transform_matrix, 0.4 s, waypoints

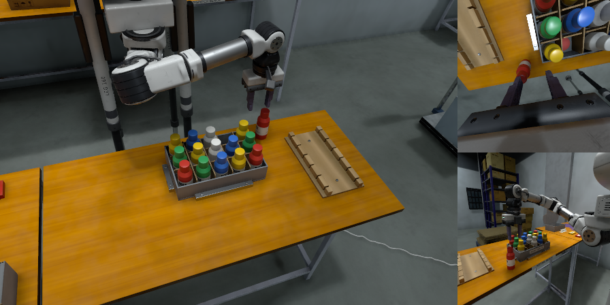R 536 283 164, 0 1 -100, -1 -100 -1, 48. Base. Camera 1255 -124 824, -62 28 -73, 34 94 6
matrix: 1.000 -0.009 0.004 0.536 -0.009 -1.000 0.007 0.283 0.004 -0.007 -1.000 0.164; gripper: 0.048
base: 0.000 0.000 0.000

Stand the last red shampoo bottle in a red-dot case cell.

matrix: 1.000 -0.009 0.004 0.521 -0.009 -1.000 0.007 0.318 0.004 -0.007 -1.000 0.152
